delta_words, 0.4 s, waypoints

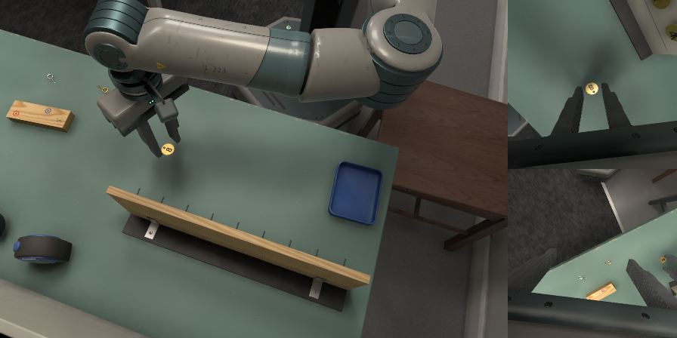R -287 400 548, 0 100 0, 58 0 -82, 128. L -164 587 300, -1 100 -6, -70 -5 -71, 33. Camera 620, 1 92 39, 100 -1 0

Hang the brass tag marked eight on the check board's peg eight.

R right 0 tipaway 0 L left 1 down 10 away 2 tipaway 3 ccw 4 tipright 1 open 1
